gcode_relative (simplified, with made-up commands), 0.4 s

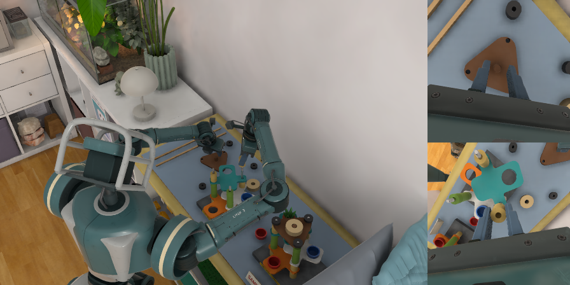R 529 -148 265, -11 23 -97, 90 44 0, 24. L 686 71 65, 40 3 -91, 8 -100 0, 31. Base. Camera -538 -740 1480, 61 41 -68, 53 -85 -3

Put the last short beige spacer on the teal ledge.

T1 G91 G1 X-0.2 Y0.0 Z-7.7 A0.0 B0.0 C-0.5 S18.7
T2 G91 G1 X0.5 Y-0.4 Z-23.1
